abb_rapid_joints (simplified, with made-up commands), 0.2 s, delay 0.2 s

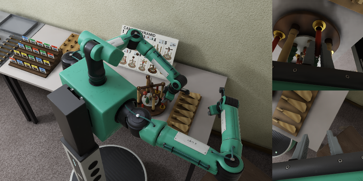R joints 101 79 -110 113 -80 59 -29, 526 -382 214, 21 35 -91, 85 -52 0, 40. L joints 86 -3 -110 83 98 -89 27, 464 -72 97, -19 33 -93, -86 -51 0, 12. Torso joints 677. Base. Camera -389 -718 1473, 44 46 -77, 72 -70 -1
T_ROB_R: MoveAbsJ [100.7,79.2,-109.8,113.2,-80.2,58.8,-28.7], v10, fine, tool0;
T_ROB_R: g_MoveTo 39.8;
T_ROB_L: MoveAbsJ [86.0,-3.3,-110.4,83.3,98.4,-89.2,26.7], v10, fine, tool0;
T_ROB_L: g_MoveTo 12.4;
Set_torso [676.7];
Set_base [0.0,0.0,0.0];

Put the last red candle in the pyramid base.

T_ROB_L: MoveAbsJ [84.7,-3.6,-111.1,82.2,97.3,-88.4,26.2], v40, fine, tool0;
T_ROB_L: g_MoveTo 0.4;
Set_base [0.0,-0.1,0.0];
